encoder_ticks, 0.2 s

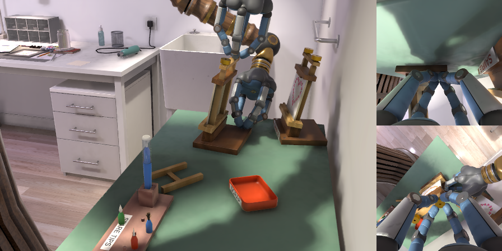R joints -17 59 -64 60 61 -94 79, 587 297 1067, -17 6 -98, 97 -16 -17, 18, tips 0 -17 179, 19 -3 179, 5 20 179, -18 4 178. L joints 46 46 -79 37 97 -86 -170, 625 308 853, -24 -71 -67, 82 22 -52, 4, tips 0 8 175, 10 -4 176, -1 -16 179, -15 -1 178. Torso joints 586. Camera 555 -733 1283, -8 92 -39, 100 9 1
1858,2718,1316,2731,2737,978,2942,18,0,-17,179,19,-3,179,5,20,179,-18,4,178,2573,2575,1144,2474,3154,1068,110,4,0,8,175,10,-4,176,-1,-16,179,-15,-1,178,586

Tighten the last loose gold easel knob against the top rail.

1856,2721,1312,2726,2738,979,3058,3,0,-4,172,1,6,169,-5,1,168,-7,-5,172,2567,2573,1145,2462,3155,1071,104,9,0,14,179,15,0,178,0,-14,178,-15,0,178,586
